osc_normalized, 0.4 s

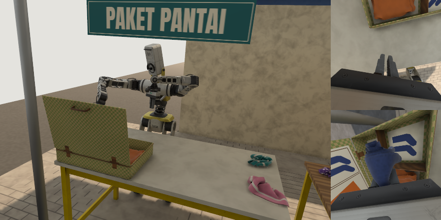R 629 -248 201, 50 0 -87, -87 -1 -50, 17. L 413 108 331, 8 -3 -100, -42 -91 0, 9. Base. Camera 1979 746 808, -91 -31 -28, -34 94 6

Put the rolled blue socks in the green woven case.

[0.030, 0.003, -0.040, 0.000, 0.000, 0.000, 0.83, 0.000, 0.000, 0.000, 0.000, 0.000, 0.000, 0.83, 0.002, 0.000, 0.000]
